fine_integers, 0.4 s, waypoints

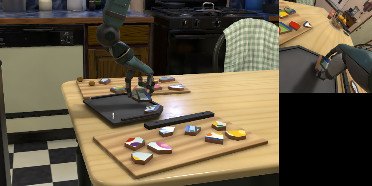R 425 121 810, -1 6 -100, 98 19 0, 36, tips 16 12 124, 15 81 125, 6 45 63. Base. Camera 409 -1138 1198, 1 96 -29, 100 0 2
42524,12133,80991,-19665,-23887,-568,3574,1555,1184,12444,1525,8052,12532,630,4466,6307,0,0,0

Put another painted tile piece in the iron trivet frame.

42578,12124,80372,-19751,-23769,-697,2090,1614,2544,12254,1630,6713,12364,631,4468,6298,1,0,3
